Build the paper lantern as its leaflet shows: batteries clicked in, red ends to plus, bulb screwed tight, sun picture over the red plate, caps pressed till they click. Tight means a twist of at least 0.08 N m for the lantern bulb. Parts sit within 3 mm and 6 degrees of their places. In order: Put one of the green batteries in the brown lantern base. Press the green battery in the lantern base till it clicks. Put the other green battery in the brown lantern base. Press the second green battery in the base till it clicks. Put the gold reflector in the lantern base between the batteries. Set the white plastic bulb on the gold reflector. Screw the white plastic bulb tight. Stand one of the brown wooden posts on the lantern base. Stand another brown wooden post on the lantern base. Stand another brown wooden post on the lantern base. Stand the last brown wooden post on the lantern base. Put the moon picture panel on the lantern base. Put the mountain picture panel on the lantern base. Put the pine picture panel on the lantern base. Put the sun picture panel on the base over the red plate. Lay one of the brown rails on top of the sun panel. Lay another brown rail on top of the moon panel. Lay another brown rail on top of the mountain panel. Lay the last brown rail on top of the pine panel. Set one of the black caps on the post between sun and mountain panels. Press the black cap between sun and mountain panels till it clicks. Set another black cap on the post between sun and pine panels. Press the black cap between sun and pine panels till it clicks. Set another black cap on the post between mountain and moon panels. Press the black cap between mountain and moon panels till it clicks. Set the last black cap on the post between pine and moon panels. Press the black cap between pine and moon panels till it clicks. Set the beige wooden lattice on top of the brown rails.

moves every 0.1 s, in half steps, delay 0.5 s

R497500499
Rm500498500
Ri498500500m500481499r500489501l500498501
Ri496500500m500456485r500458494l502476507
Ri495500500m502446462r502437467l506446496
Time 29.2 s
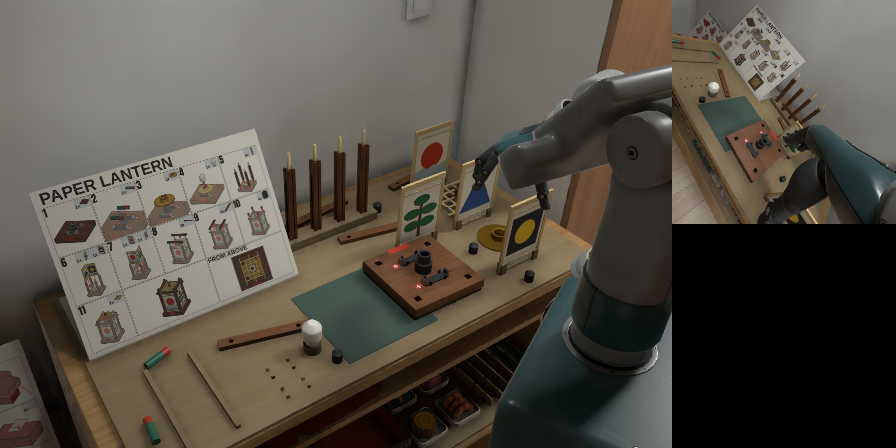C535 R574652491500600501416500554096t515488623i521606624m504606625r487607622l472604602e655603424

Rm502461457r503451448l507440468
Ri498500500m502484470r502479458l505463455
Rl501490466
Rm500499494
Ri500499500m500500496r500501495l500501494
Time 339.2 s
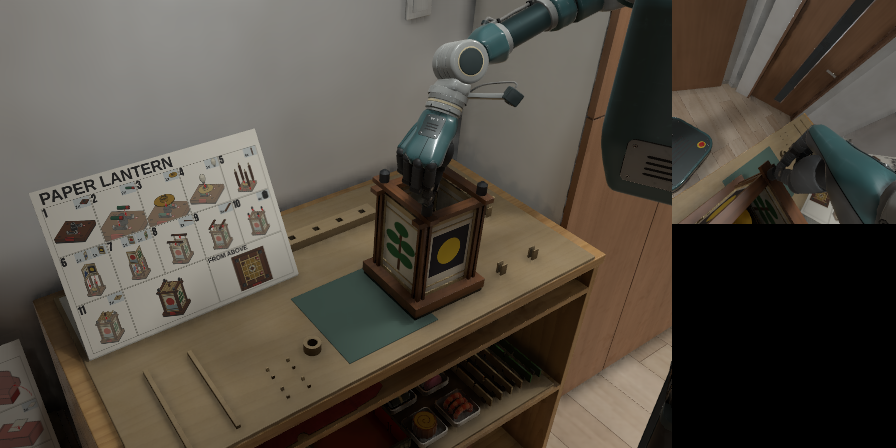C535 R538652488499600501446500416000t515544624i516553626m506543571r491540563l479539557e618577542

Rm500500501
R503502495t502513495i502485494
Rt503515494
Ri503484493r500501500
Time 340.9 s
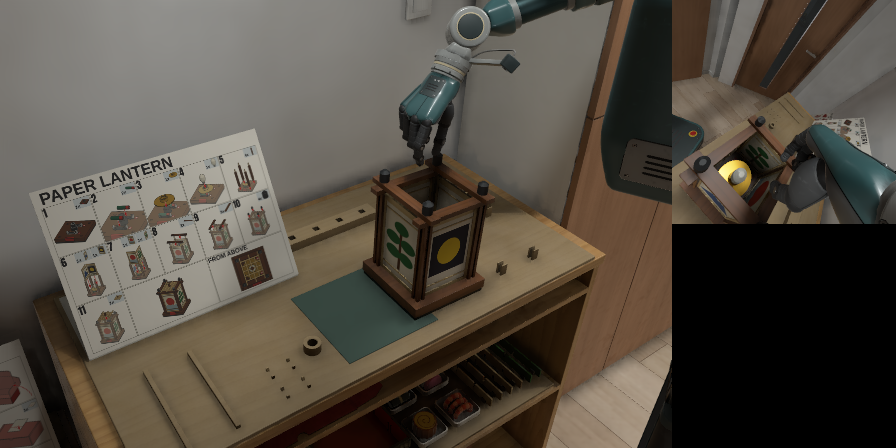C535 R541647519500600501429500429018t515524624i516570625m506543574r490541564l478538559e632571541

R538560587502520499500
R553578569503514501500
R560588552503508501500
R563594542502506499500
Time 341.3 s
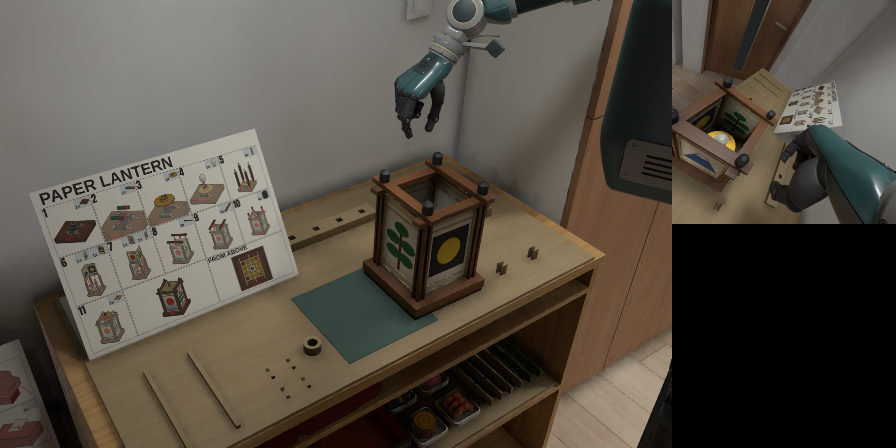C535 R540649545501600500414500449019t515524624i516571625m506544574r490541566l478539559e632570541

R563594542
R562592540501504502500
R560590541503504501500
R556584536502504499500e466584475
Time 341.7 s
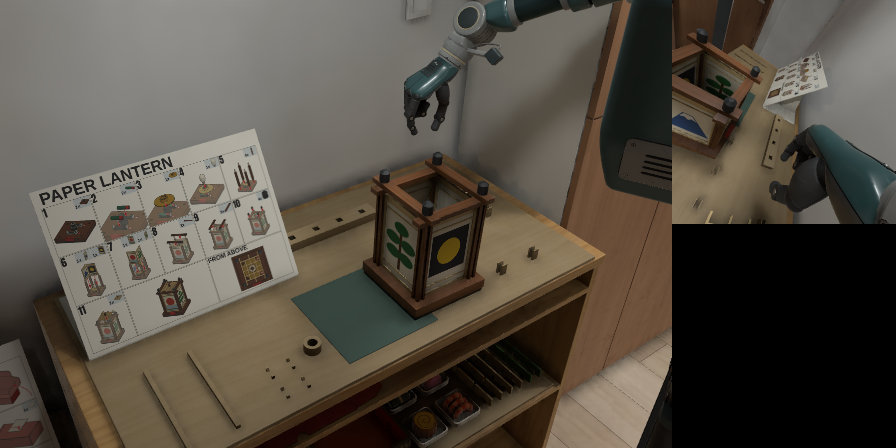C535 R548661565501600500407501463019t515524624i516571625m506544574r490540566l478539559e631574540

R546574529e458590468
R533562516502502499500e449578469
R515546506e444560472
R505526496
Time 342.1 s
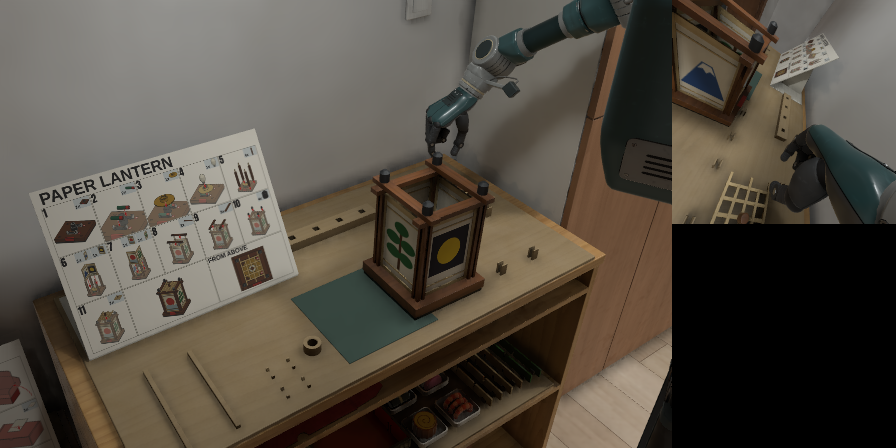C535 R561682575500600500406501467019t515524624i516571625m506544574r490540566l478539559e628584539

hold
R501498497
R501496497
hold
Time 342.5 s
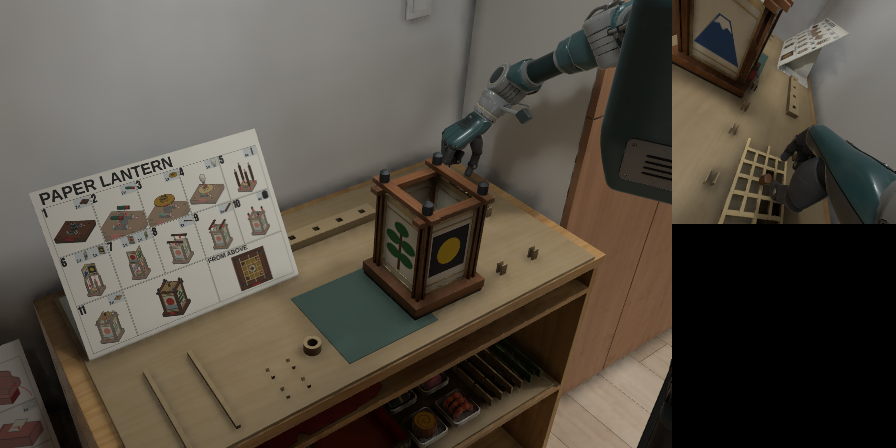C535 R571698582500600501405500468019t515524624i516571625m506544574r490540566l478539559e620601533

hold
R503504495
R503516495
R499516492
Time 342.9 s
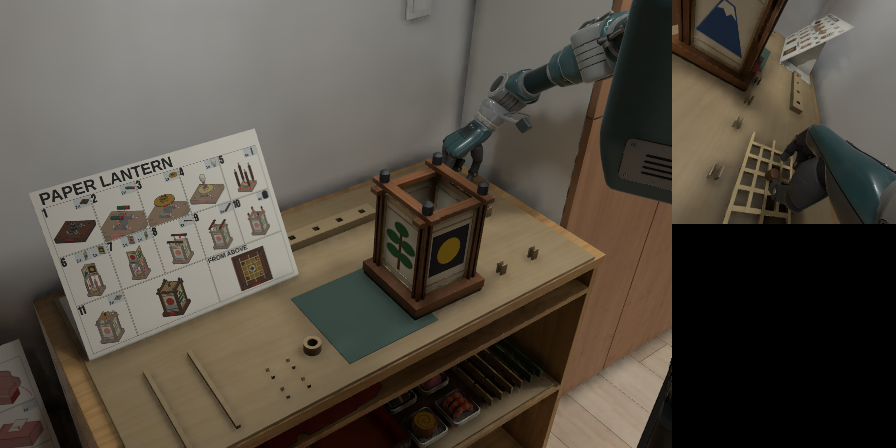C535 R572702583501600501405501469019t515524624i516571625m506544574r490540566l478539559e615605531

R497506491
R501498491
hold
hold
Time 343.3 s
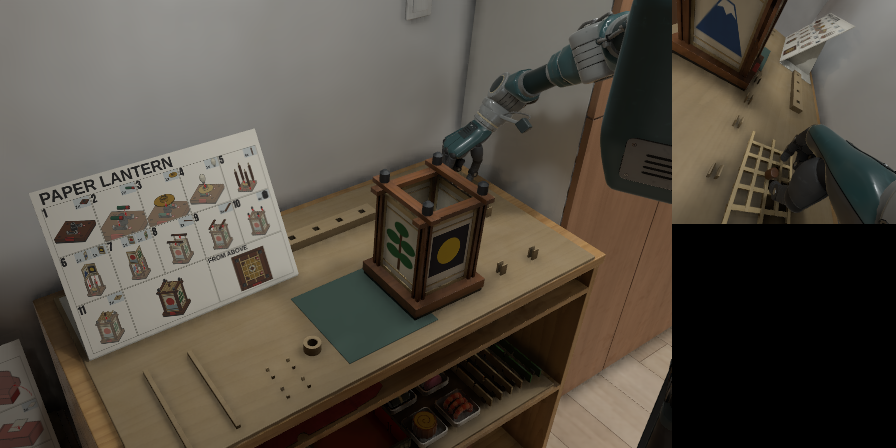C535 R572703583501600501405501469019t515524624i516571625m506544574r490540566l478539559e614606531

hold
hold
hold
hold
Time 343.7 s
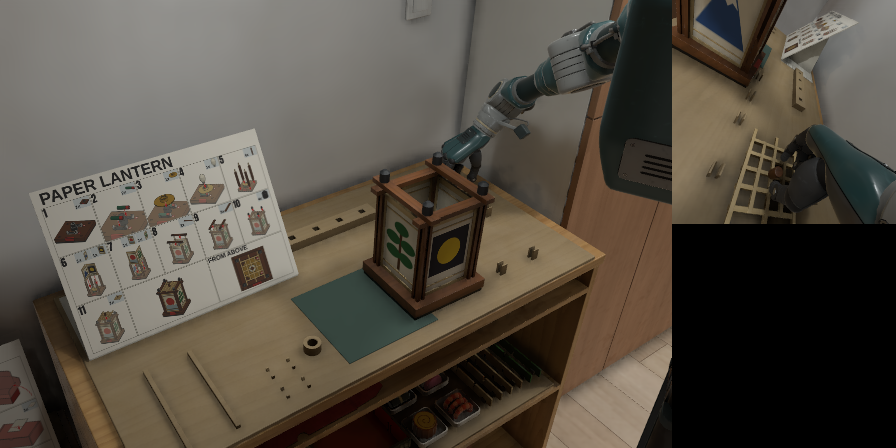C535 R572706582501600501405501468019t515524624i516571625m506544574r490540566l478539559e606609528

R501494491500502500500
hold
R502494493500500500500
R502496493
hold
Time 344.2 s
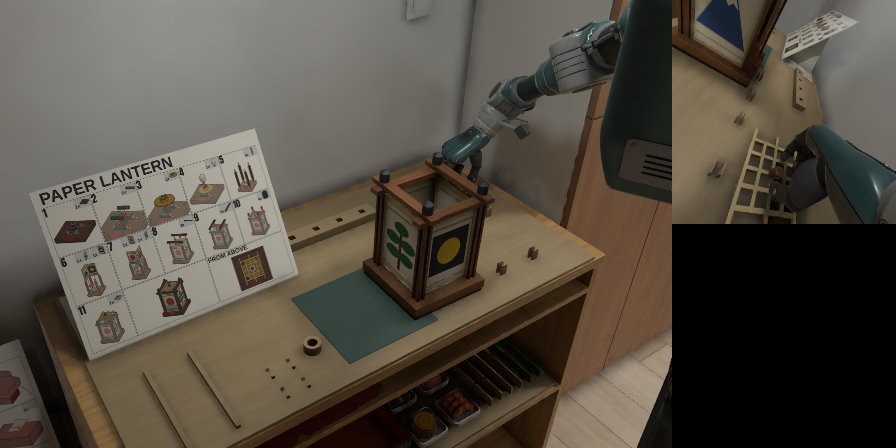C535 R572706582501600501405501468019t515524624i516571625m506544574r490540566l478539559e606609528

hold
hold
hold
R501498491
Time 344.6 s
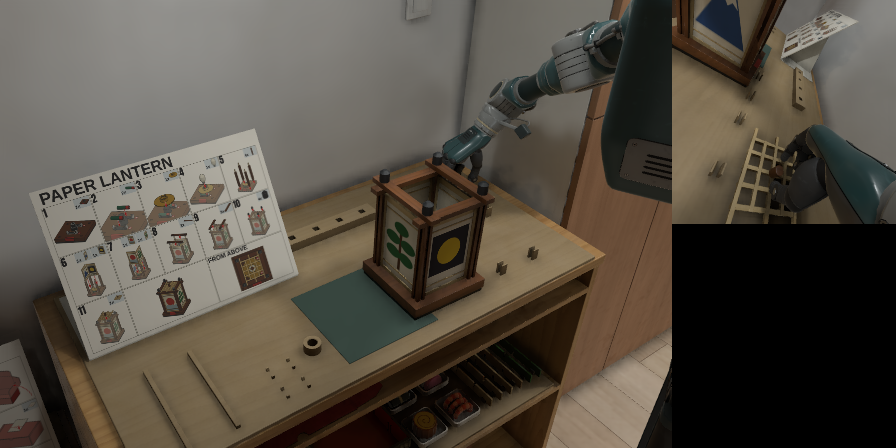C535 R572706583501600501405501469019t515524624i516571625m506544574r490540566l478539559e607609529

R501498491
hold
hold
hold
hold
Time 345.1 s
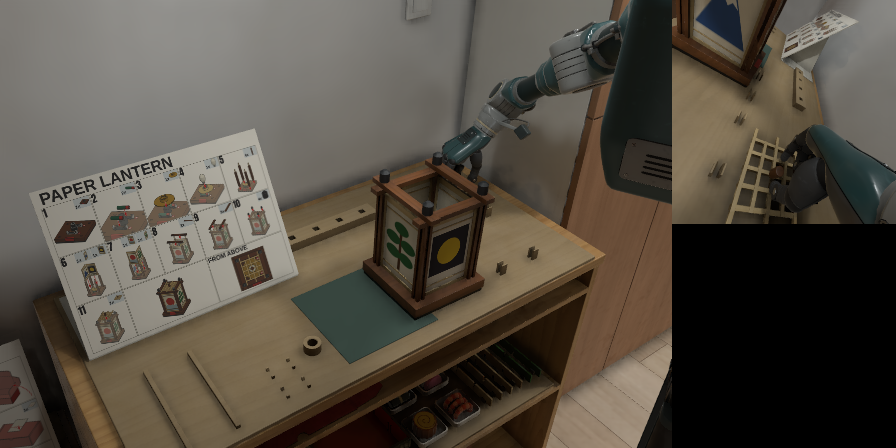C535 R572706582501600501405501469019t515524624i516571625m506544574r490540566l478539559e606609528

Re511498502
R502492493e532496508
Re546494512
Re544496513
Re538500513
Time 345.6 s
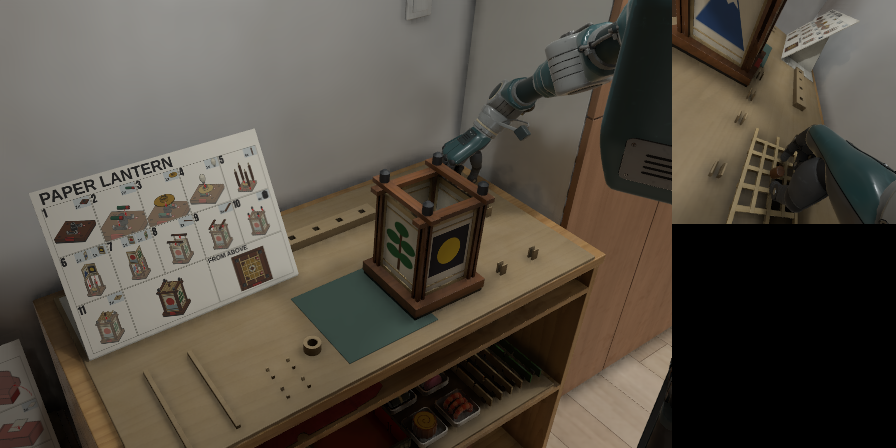C535 R572706582501600501405501469019t515524624i516571625m506544574r490540566l478539559e604610528

R502496493e530504509
Re522506508
hold
Re503506501
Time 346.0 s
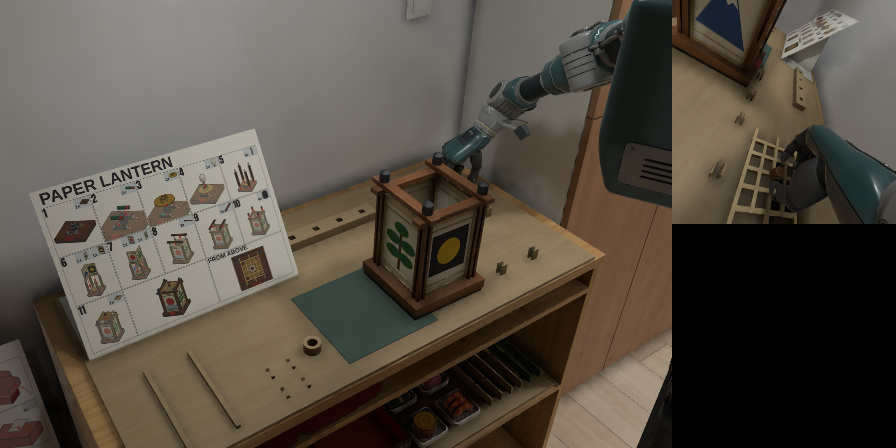C535 R572706582501600501405501469019t515524624i516571625m506544574r490540566l478539559e611609530

hold
R501498496
hold
hold
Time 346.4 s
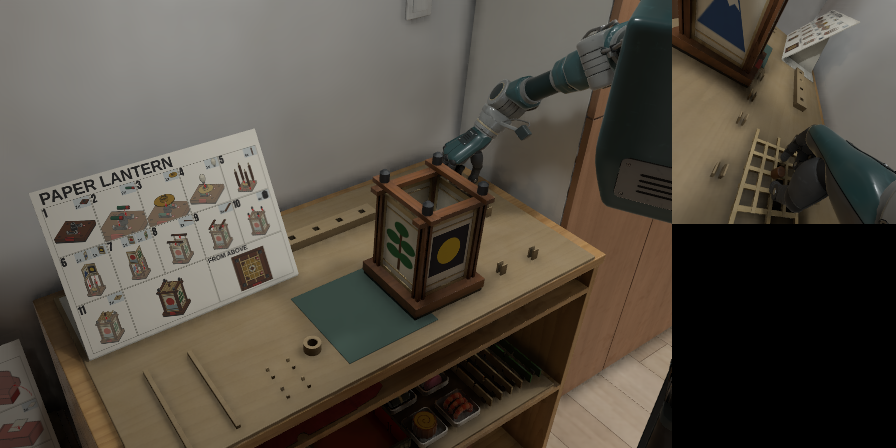C535 R572706582501600501405501469019t515524624i516571625m506544574r490540566l478539559e619609532

hold
R501502497
R502508499
hold
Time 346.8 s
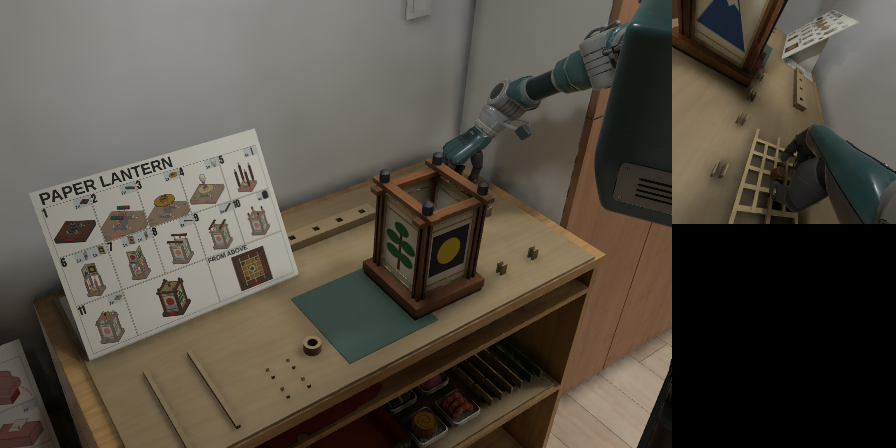C535 R572706582501600501405501469019t515524624i516571625m506544574r490540566l478539559e621609533

hold
R501496496
hold
hold
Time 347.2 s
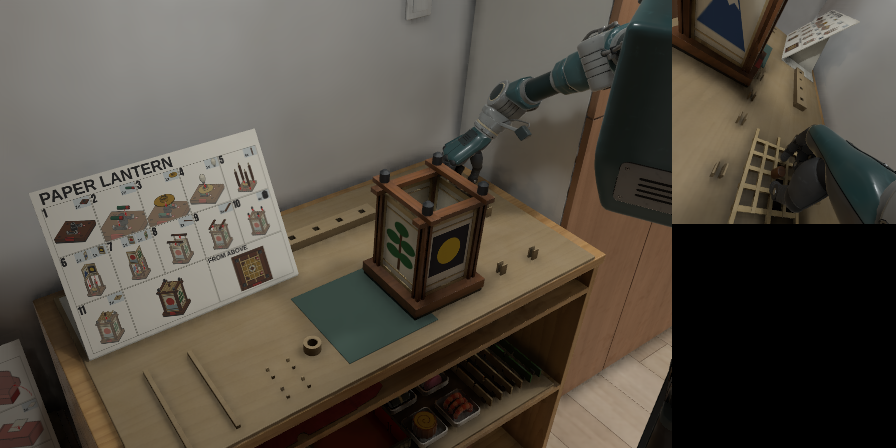C535 R572707582501600501405501469019t515524624i516571625m506544574r490540566l478539559e620609532

hold
hold
R500494494
hold
R503496495
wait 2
Rt500504500i500497500
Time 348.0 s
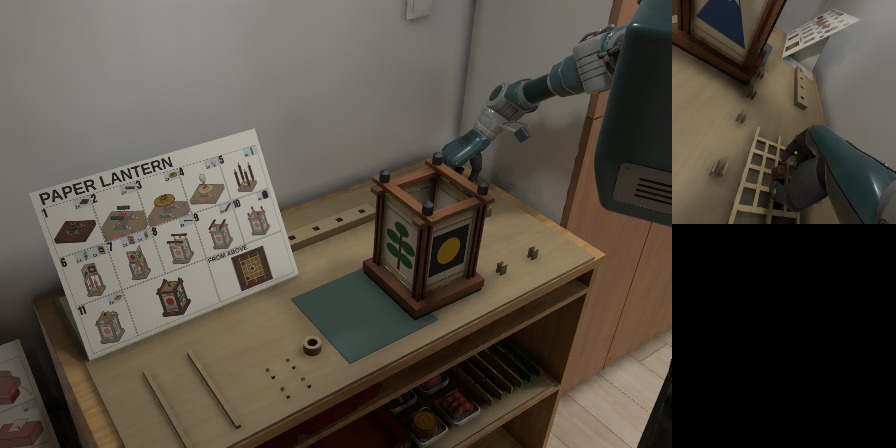C535 R572708582501600501405501469019t515524624i516571625m506544574r490540566l478539559e618611532

hold
hold
Rt500503500i500497500
hold
Rt499503500i499497500
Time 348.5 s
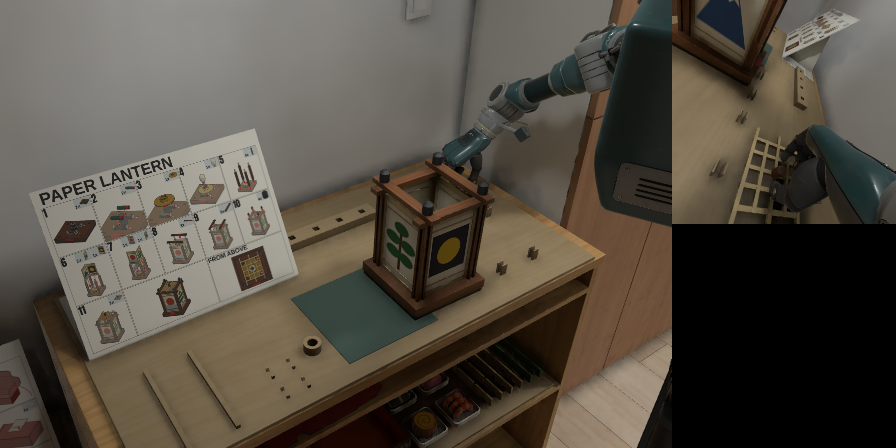C535 R572707582501600501405501469018t515524624i516570625m506544574r490540566l478539559e619610532

Rt499503500i499497500
Ri500497500
Rt500503500i500496500
Rt500503500i500496500
Rt500503500i500496500
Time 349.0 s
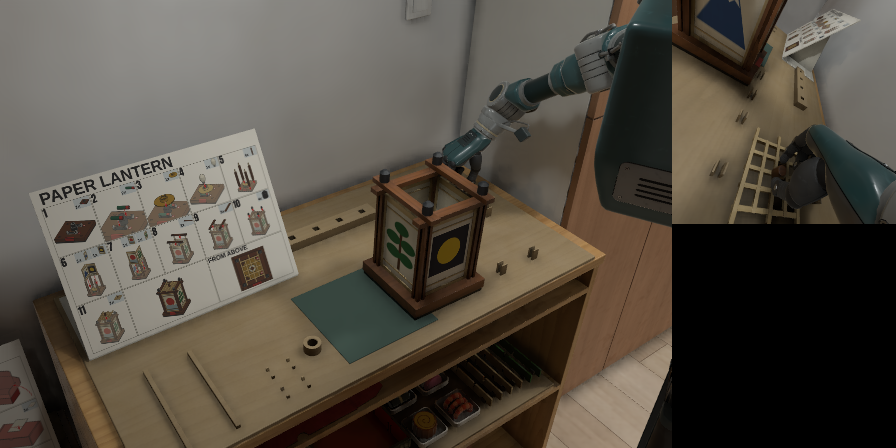C535 R572707582501600501405501469011t515529624i516566625m506544574r490540566l478539559e619610532

Rt500499500i500498500
Rt501504499i501496499r500500499
Rt501509497i501491497m500500497r500500497l501500498
Rt502514496i502487496
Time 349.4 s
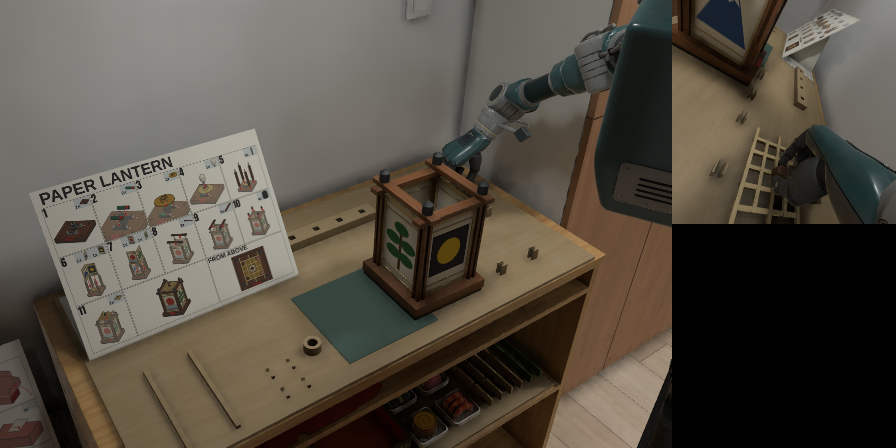C535 R572707582501600501405501469006t515532624i515562625m506544574r490540566l478539559e619610532

Rt501513496i502488496m500500497r500500497l501501497
R498482494t501513496i502488496m500500497r500500497
R495458491500498500500m500500497r500500497l500500498
R480434486500490500500m500500497r500500497l500500498
R458418474500480500500m500500497r500500497l500500498
R439408468500474500500
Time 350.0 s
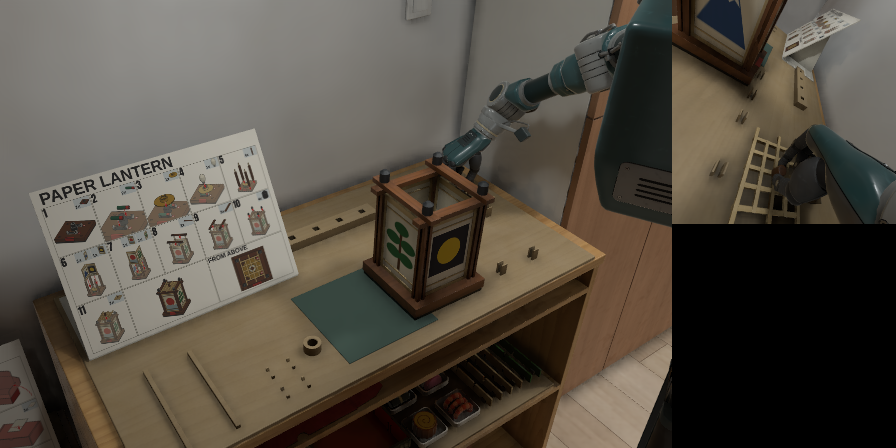C535 R572707582501600501405501469003t515534624i516560625m506544572r490540564l479539558e619610532

R432404466500472500500m500500497r500501498l500501498
R432404466500470500500e482462516
R434402467500468500500m500500497r500501498l500501498
R439402464500464500500
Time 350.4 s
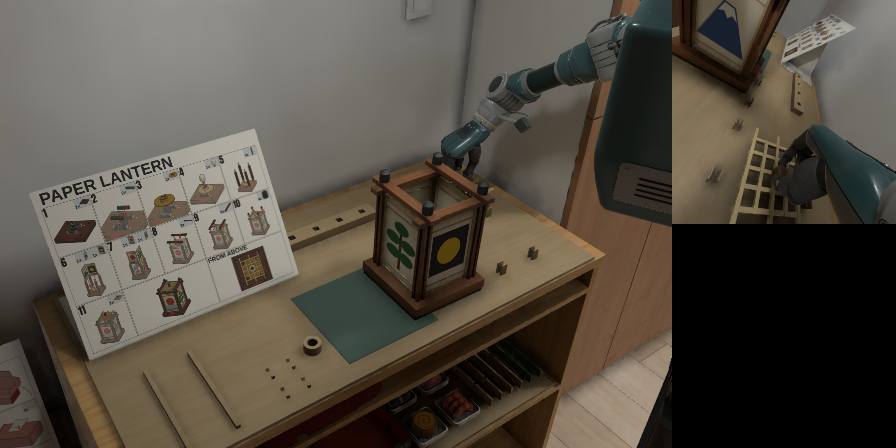C535 R570700581501600501406501466003t515534624i516560625m506544568r490540560l479540555e625604534

R449404456500454500500
R471412451500446500500t502513496m500501499r499502499
R494428449499440503500
R515444451499436503500
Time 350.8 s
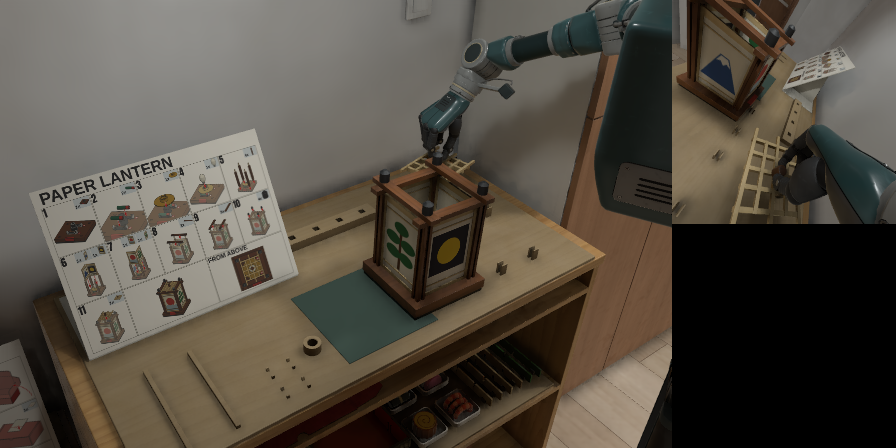C535 R556680575501600502415502447003t515534624i516560625m507544565r490541558l478541552e625594538

R528454451500436500500
R532460451500436500500e496482506
R535462452498436501500
R529462442497436499500
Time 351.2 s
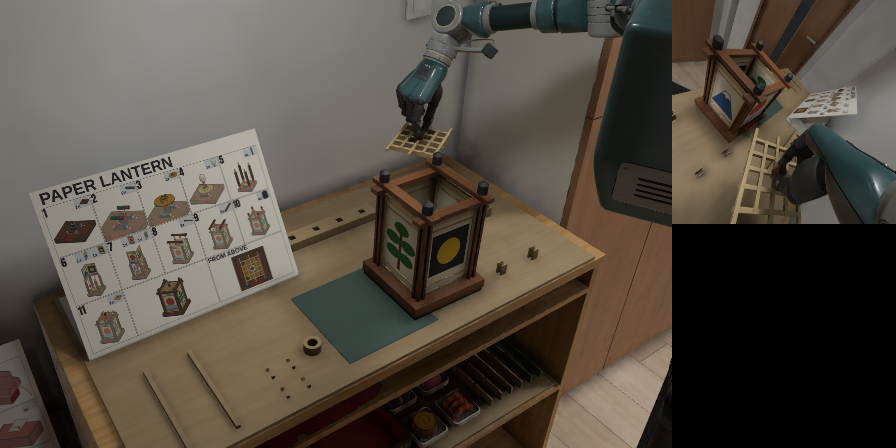C535 R545660567500600502437502422003t515534624i516560625m507544563r490541556l478541551e620589541

R522464421497438499500
R505470403498450501500
R488482390500468500500
R475492382499484498500
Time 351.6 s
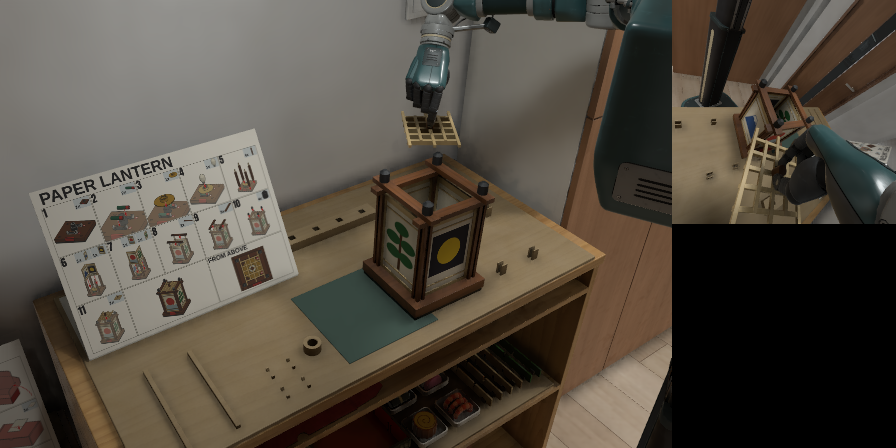C535 R549649556498600502480502402003t515534624i516560625m507545562r490542556l478541551e620586541

R467498382
R466500393e472512499
R473504408e470512498
R481514432e476512498
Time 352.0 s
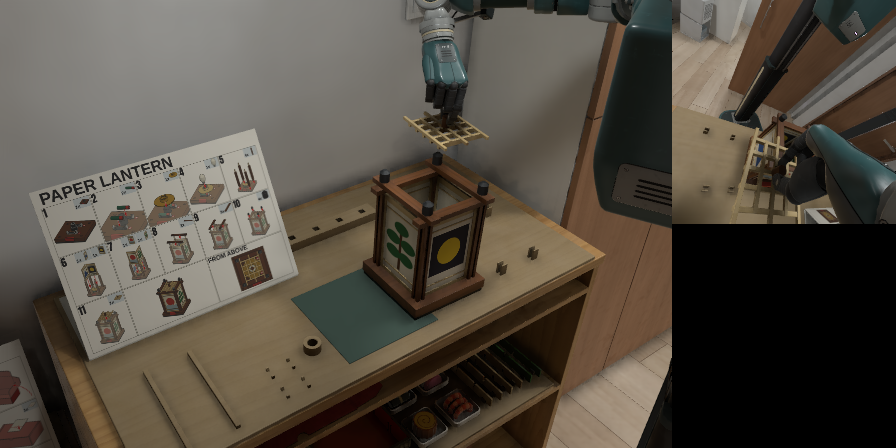C535 R552641538498600501526501403003t515534624i516560625m507545562r490542556l478541551e620584542

R492528465e486516496
R498526488
R501512496498500501500
R501502497
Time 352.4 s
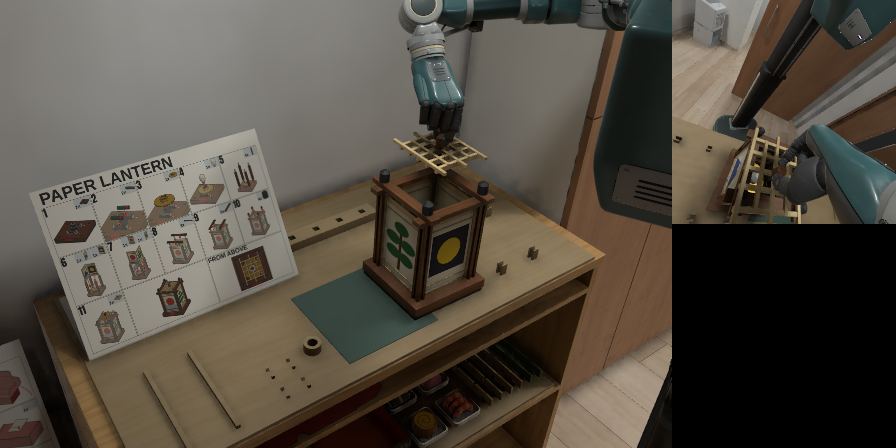C535 R546641517499600501530501405003t515534624i516560625m507545562r490542556l478541551e615587542

hold
hold
hold
hold
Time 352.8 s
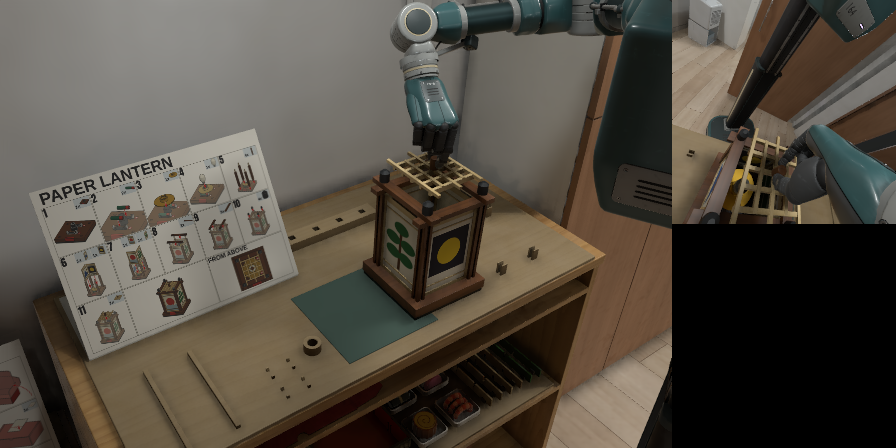C535 R543646508499600500530501405003t515534624i516560625m507545562r490542556l478541551e611589541

R499500498
hold
R501500497
R501500497
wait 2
R503502501498504501500
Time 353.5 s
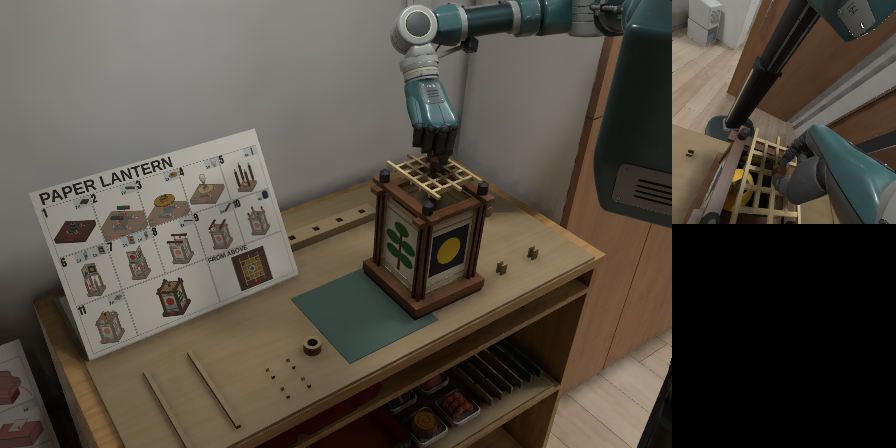C535 R543646509498600500530500405003t515534624i516560625m507545562r490542556l478541551e611590541

R506506504496506499500
hold
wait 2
R501500496
R501504496
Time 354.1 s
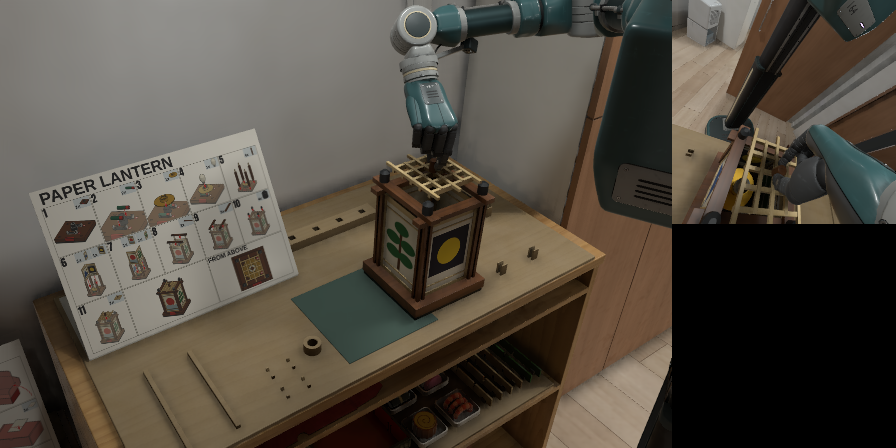C535 R543647509498600499529500404003t515534624i516560625m507545562r490542556l478541551e612590541

R501508496
R501510497
R501510497
R501508496
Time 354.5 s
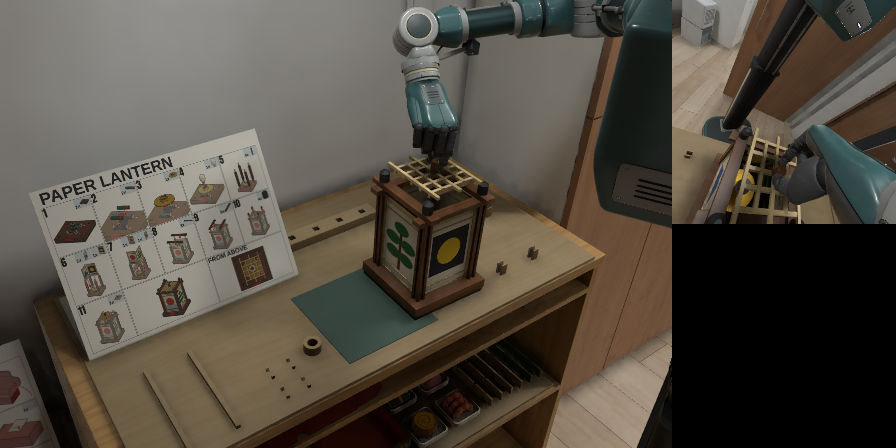C535 R543647510499600498527498404003t515534624i516560625m507545562r490542556l478541551e613590541

R499508496
R499508498
R501510497
R501510496
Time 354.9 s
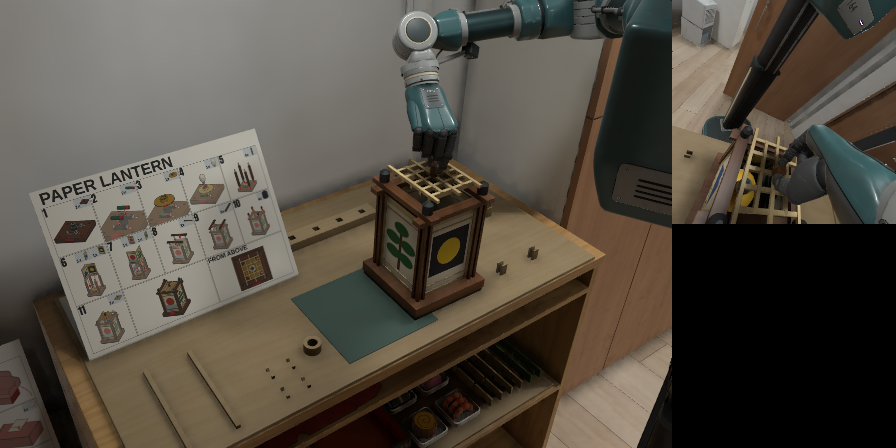C535 R544649510499600498527498404003t515534624i516560625m507545562r490542556l478541551e612590541

R501508496
R501504497
hold
hold
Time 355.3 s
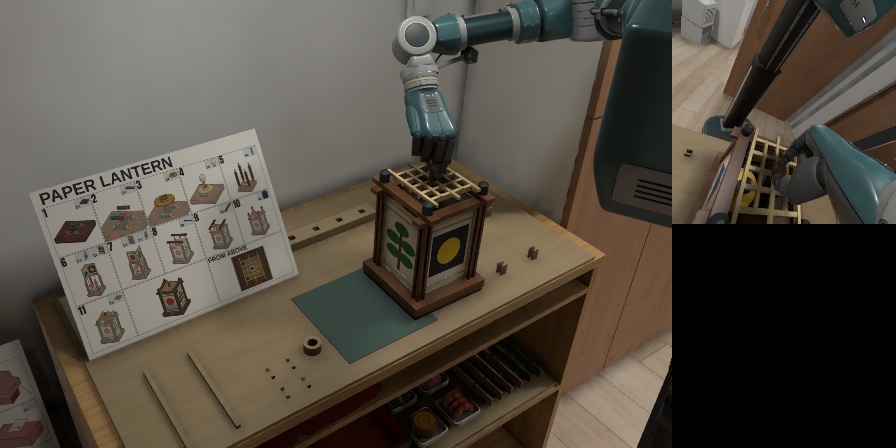C535 R543651510499600498527498404003t515534624i516560625m507545562r490542556l478541551e612591540

R501500497503500495500
R501500496506500492500
R499498496
hold
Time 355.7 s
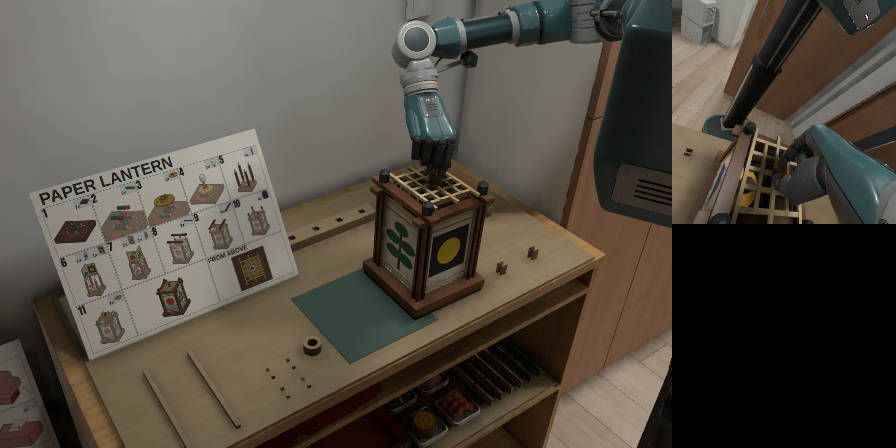C535 R543653509499600498527498404003t515534624i516560625m507545562r490542556l478541551e612592540

hold
hold
hold
R501502496501500497500
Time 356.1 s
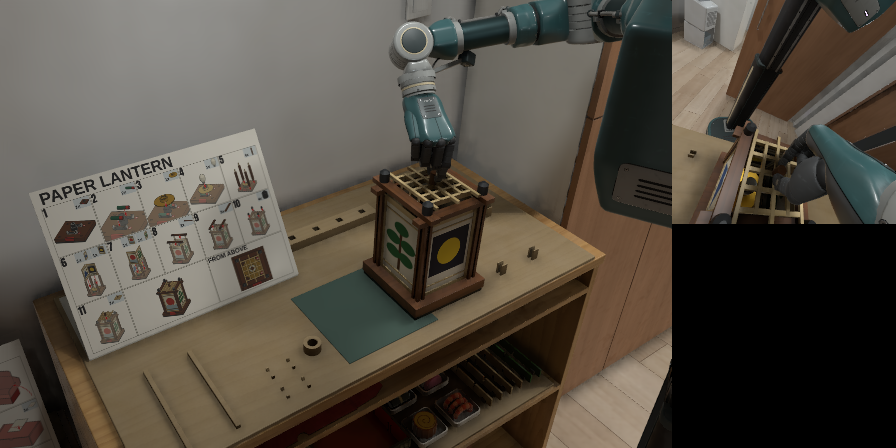C535 R543653509502600500527499404003t515534624i516560625m507545562r490542556l478541551e610592540

R499506496503500495500
R499510496502500493500
R499510496
R501510497
R501498497
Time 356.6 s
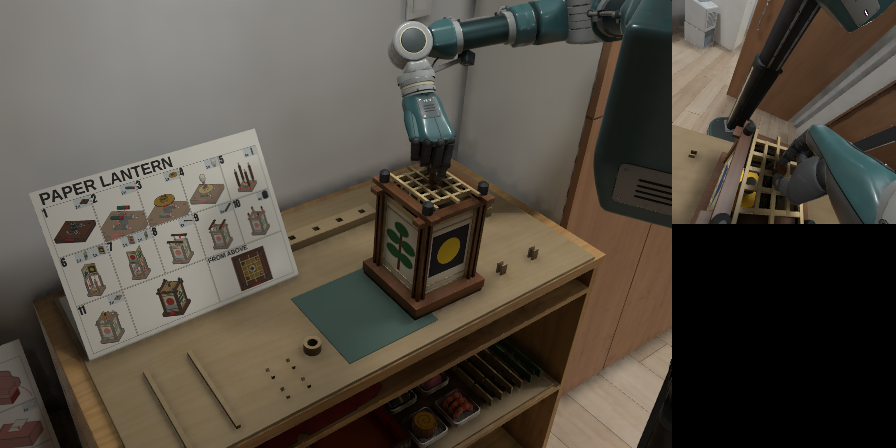C535 R543653509502600500527499404003t515534624i516560625m507545562r490542556l478541551e610592540

hold
hold
hold
hold
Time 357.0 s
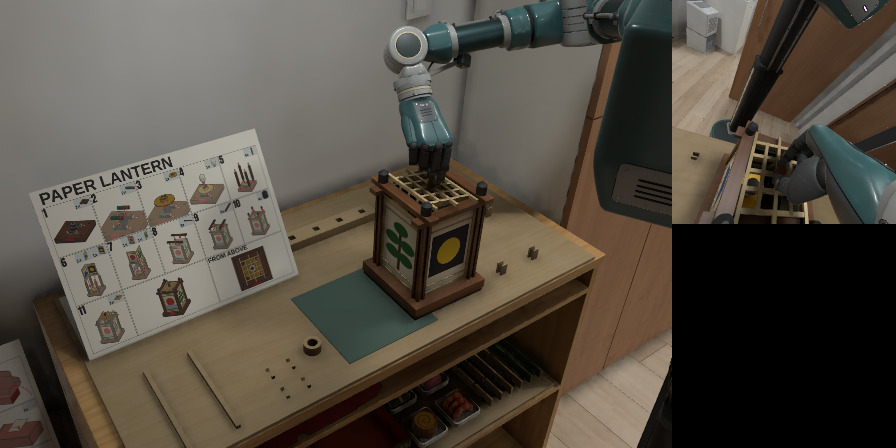C535 R543655509506600501527499404003t515534624i516559625m507545562r490542556l478541551e608593540

hold
R499496496506502494500
R498494494510502486500
R496492495511500484500
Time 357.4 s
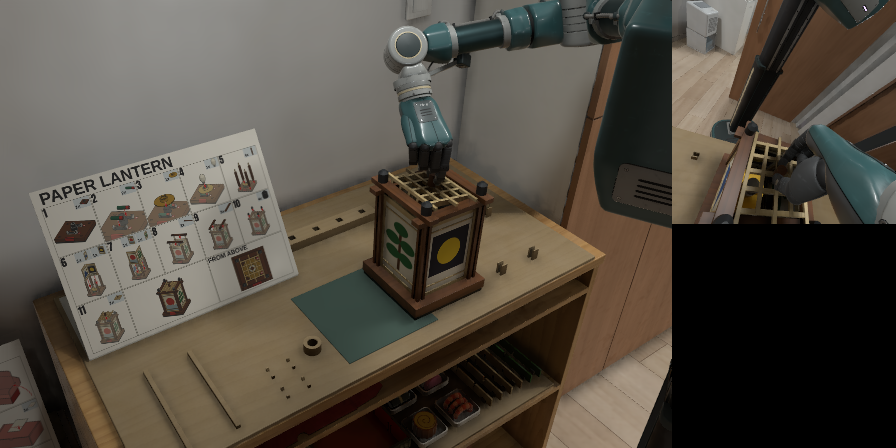C535 R543655509506600501527499404003t515534624i516559625m507545562r490542556l478541551e608593540

R496494495509500484500
R498496494505500490500
hold
hold
hold
